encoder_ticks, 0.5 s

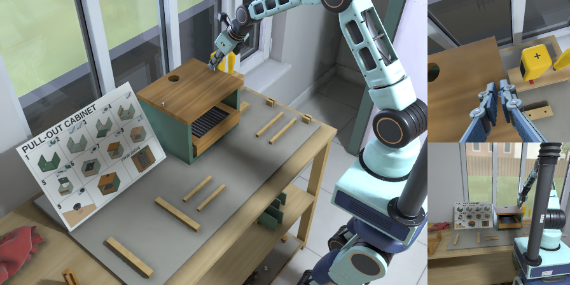R joints 11 38 4 87 6 24 -13, 723 -79 248, 52 1 -86, 0 -100 -1, 8. Torso joints 423. Base. Camera -153 956 1119, 47 -56 -68, -76 -64 0
2172,2479,2090,3040,2117,2325,1894,8,423,0,0,2048

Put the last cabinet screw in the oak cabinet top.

2172,2477,2090,3038,2117,2329,1895,0,423,0,0,2048
